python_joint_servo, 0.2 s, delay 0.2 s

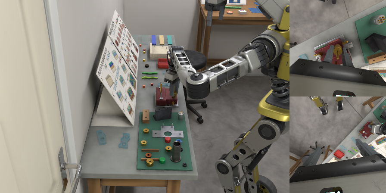R joints 132 7 -91 84 -49 97 -101, 339 36 363, 0 0 -100, 0 100 0, 110. L joints 56 70 -60 117 79 -93 44, 374 310 68, 0 0 -100, 0 100 0, 26. Torso joints 418. Camera -366 1484 889, 53 -67 -52, -78 -62 1
right.servo_j([2.305, 0.127, -1.597, 1.472, -0.850, 1.700, -1.757])
right.gripper.move(0.110)
left.servo_j([0.981, 1.222, -1.048, 2.048, 1.382, -1.626, 0.765])
left.gripper.move(0.026)
torso.move(0.418)

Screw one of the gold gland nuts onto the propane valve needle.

right.servo_j([2.304, 0.126, -1.597, 1.470, -0.850, 1.701, -1.758])
left.servo_j([0.987, 1.226, -1.058, 2.049, 1.384, -1.618, -0.068])
left.gripper.move(0.000)
